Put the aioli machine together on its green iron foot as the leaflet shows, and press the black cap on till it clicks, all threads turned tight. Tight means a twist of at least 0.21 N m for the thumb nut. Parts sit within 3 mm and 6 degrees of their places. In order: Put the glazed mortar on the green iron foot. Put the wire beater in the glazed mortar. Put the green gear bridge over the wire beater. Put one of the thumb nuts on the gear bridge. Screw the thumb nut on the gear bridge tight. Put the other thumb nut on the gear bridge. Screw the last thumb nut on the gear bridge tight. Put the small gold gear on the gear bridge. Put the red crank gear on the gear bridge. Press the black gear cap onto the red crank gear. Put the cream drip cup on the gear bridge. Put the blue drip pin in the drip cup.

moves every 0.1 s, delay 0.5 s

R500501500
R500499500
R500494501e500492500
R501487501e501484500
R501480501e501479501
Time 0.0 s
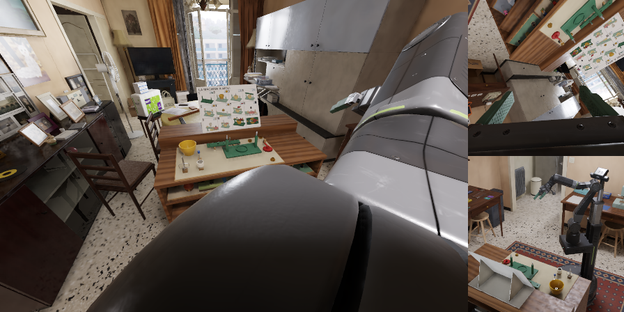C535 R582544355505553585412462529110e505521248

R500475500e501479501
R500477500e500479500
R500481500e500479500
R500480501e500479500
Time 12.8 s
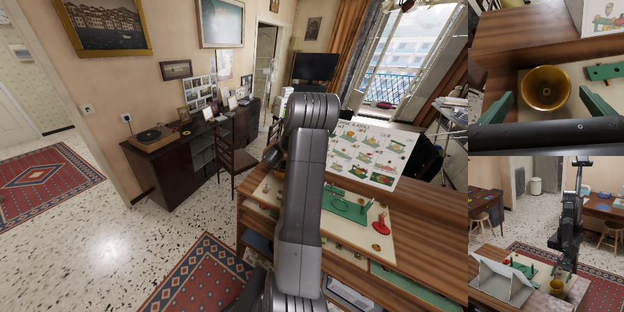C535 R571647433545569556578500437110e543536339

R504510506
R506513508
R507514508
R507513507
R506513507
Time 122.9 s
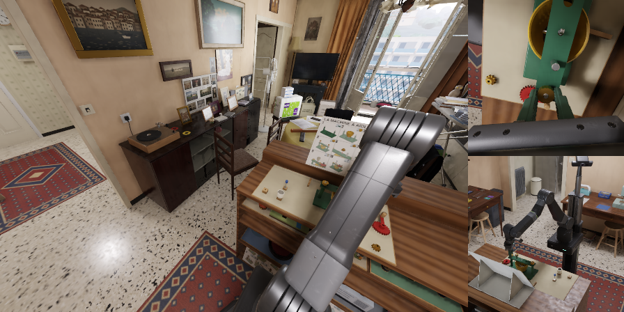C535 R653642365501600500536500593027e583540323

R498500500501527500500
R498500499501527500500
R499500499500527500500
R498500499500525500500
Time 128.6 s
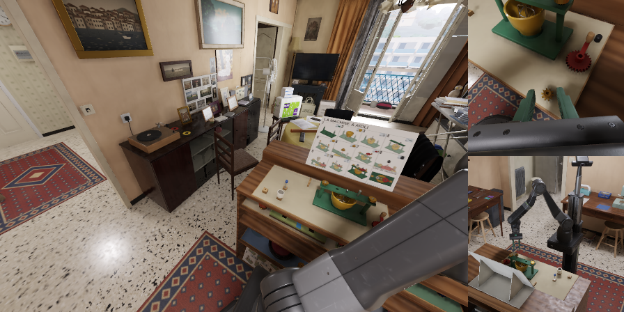C535 R643656326499573568600500502035e593534286

R499517508
R498516507
R499514506
R499508504
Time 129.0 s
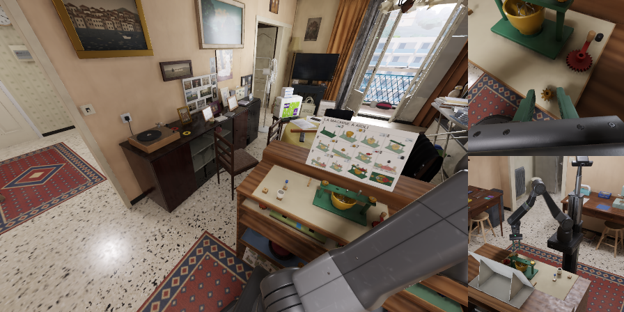C535 R643658326498573568600500502035e594535287

hold
hold
R499501499500500499475
hold
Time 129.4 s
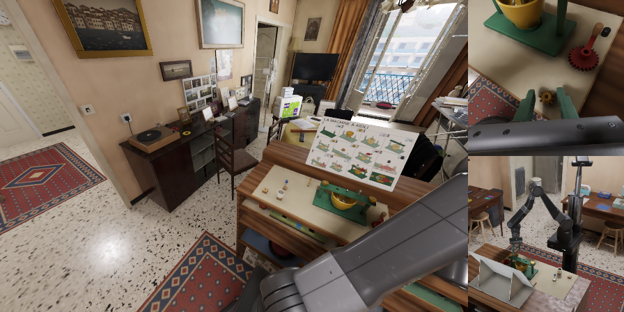C535 R643665329498573568600500502035e599539289

R499500500500500500500
R499500500
hold
hold
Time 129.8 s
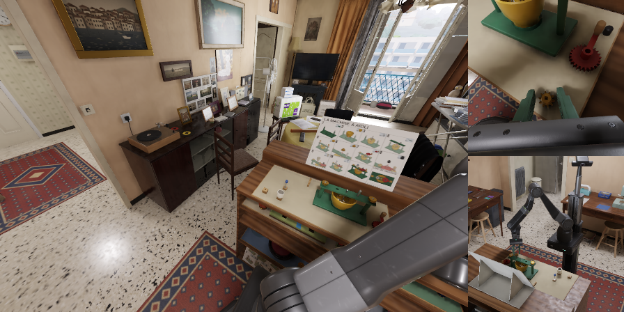C535 R643666330499573568600500502035e600540290

hold
hold
R498492503500501500493
R497483507500502500500
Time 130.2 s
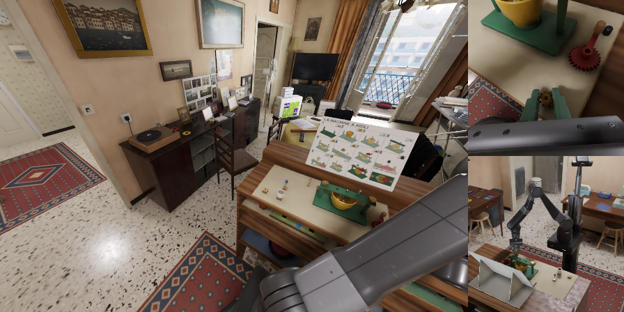C535 R643666330499573568600500502017e600540290

R495474515500504500500
R494470524500506500500
R492467531500507500500
R491466535500508499500
R491466537500508499500
R491467538501508500500
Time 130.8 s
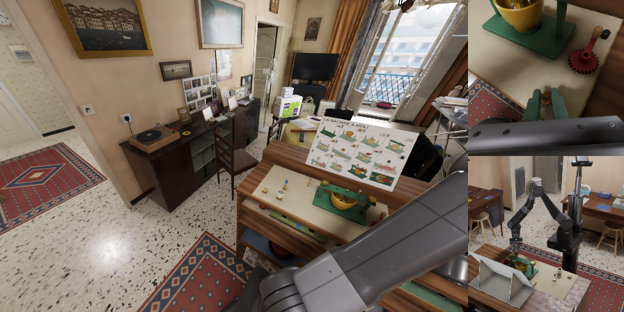C535 R643662332500573568600500500016e597538290

R491469540501508500500
R491471541500508500500
R490473542500508500500
R490478543501509500500
